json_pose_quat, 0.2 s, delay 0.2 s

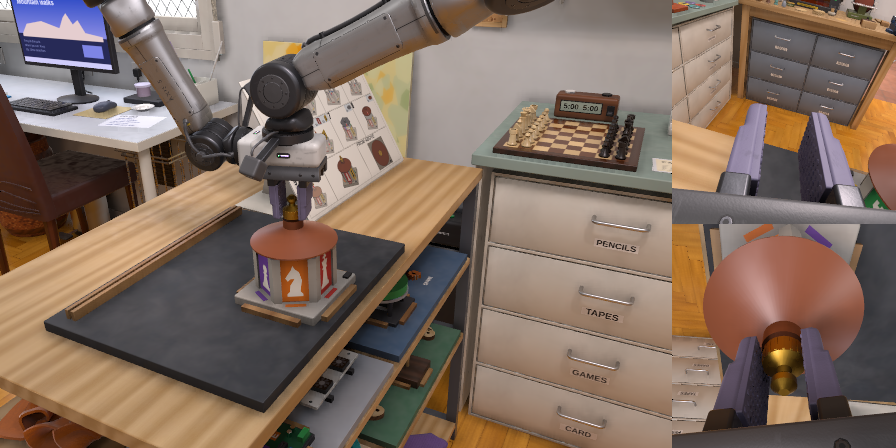R 297 131 163, 0 0 -100, -44 90 0, 26. L 443 228 186, 37 -93 0, -93 -37 0, 26. Base. Camera -287 -407 513, 71 56 -43, 61 -79 -2
{"right": {"position": [0.297, 0.131, 0.163], "rotation": [0.002, -0.227, 0.974, -0.001], "gripper": 0.026}, "left": {"position": [0.443, 0.228, 0.186], "rotation": [0.398, 0.585, -0.397, 0.585], "gripper": 0.026}, "base": [0.000, 0.000, 0.000]}

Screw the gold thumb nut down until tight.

{"right": {"position": [0.296, 0.132, 0.163], "rotation": [0.002, -0.051, 0.999, -0.001], "gripper": 0.021}, "left": {"position": [0.442, 0.229, 0.186]}}
